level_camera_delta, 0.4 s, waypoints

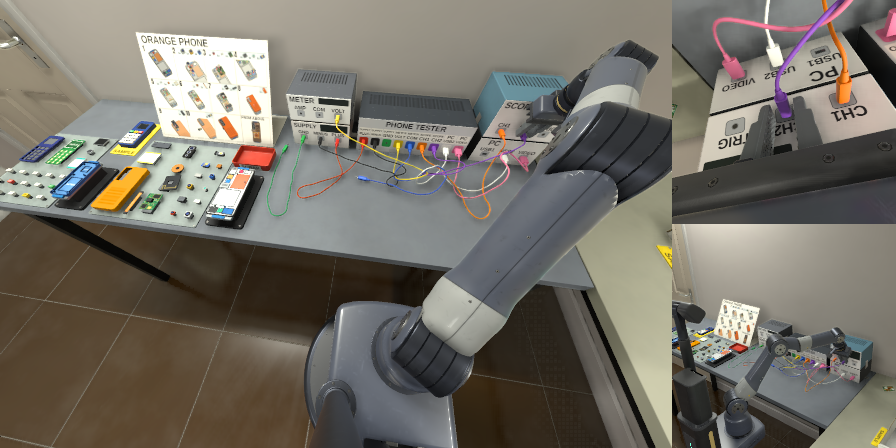R 548 403 570, 6 91 42, -99 0 14, 22. Base. Camera 1355, 0 84 54, 100 0 0

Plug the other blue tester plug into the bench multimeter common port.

R500496495500500500501 B500500500
